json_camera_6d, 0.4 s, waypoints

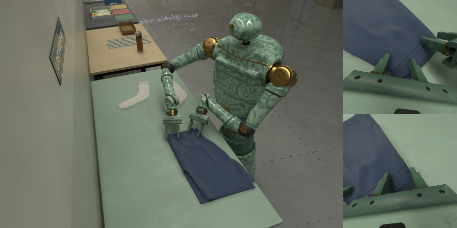R 7 131 1344, 2 99 -13, -100 2 2, 55. L 132 112 1367, -35 94 0, -84 -31 44, 55. Base. Camera 1791, -3 -78 -63
{"right": {"position": [0.007, 0.131, 1.344], "rotation": [-0.026, -0.131, -0.991, -1.000, 0.020, 0.024], "gripper": 0.055}, "left": {"position": [0.132, 0.112, 1.367], "rotation": [-0.409, -0.155, -0.899, -0.844, -0.310, 0.438], "gripper": 0.055}, "base": [0.000, 0.000, 0.000]}

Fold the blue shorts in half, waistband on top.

{"right": {"position": [0.007, 0.135, 1.347], "rotation": [-0.027, -0.130, -0.991, -0.999, 0.021, 0.024], "gripper": 0.055}, "left": {"position": [0.132, 0.116, 1.370], "rotation": [-0.413, -0.146, -0.899, -0.844, -0.310, 0.438], "gripper": 0.055}, "base": [0.000, 0.000, 0.000]}
